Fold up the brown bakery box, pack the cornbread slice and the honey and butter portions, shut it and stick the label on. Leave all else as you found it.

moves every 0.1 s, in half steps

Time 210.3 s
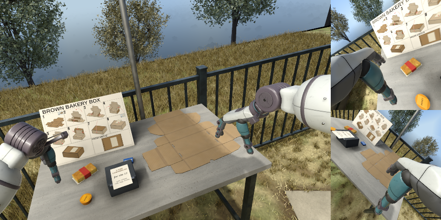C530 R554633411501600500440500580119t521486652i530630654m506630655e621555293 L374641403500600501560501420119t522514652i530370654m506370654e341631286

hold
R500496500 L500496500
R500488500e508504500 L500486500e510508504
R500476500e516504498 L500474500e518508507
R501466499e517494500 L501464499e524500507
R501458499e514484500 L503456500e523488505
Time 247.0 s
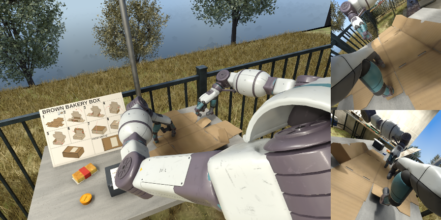C530 R543667514475596487414472457020t524532631i525589635m509555593e641607449 L483675483500600501410500456053t521491653i521391654m508446593e467621365

R523566514499500501500t500496502e483512495
R501566507e472510495 Li499497501
R496546504
Lt505500501
R500506506
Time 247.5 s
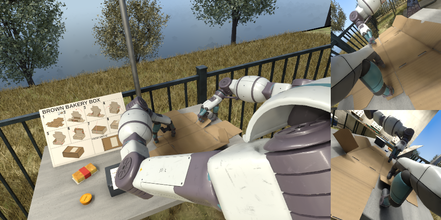C530 R546678516474596487415471457023t524528633i525589635m509555593e637609448 L483675483501600501410501456052t522491653i521392656m508446593e467621365

Li499496499
Li499496499
hold
hold
Li499495499
R500506503
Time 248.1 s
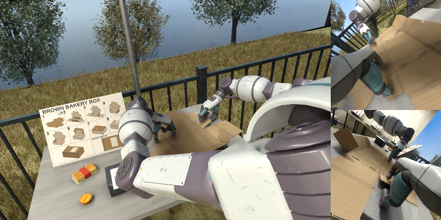C530 R546678516474596487415471457023t524528633i525589635m509555593e637609448 L483675483500600501410501456053t522492654i522392655m508446593e467621365

hold
Lt504500500
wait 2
R483508497
R469510489500500497500 Lt504501500i498496500
R459512485501500496500
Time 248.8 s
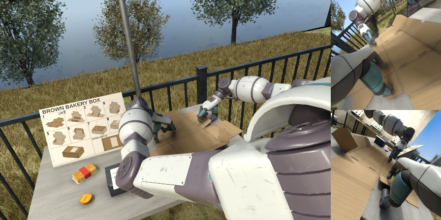C530 R544679514475596487414471457024t524528633i525589635m509555593e636610447 L483675483500600501410501456053t522492653i522392654m508446593e467621365

R463512486
R470490490494500509500
R479466493488500521500
R477452495485500530500t501499500
R469456489486500528500
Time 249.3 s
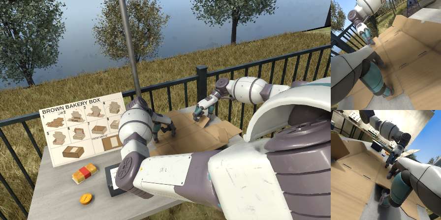C530 R537673511465592482418461459024t524528633i525589635m509555593e635612446 L483675483501600501410501456053t522492653i521392655m508446593e467621365

R455468481e491506497
R445482477e492500500
R439500474504500490500t500501499
R439520474510500479500
R442536477512500473500
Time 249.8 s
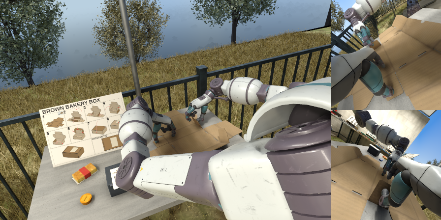C530 R524669504465592482418461459025t525527633i525589635m509555593e632612446 L483675483501600501410501456053t521492653i521392655m508446593e467621365

R452546481512500476500
R472538489507500484500t499501500
Lt504500501
hold
R499504504500500500500 Li499495500
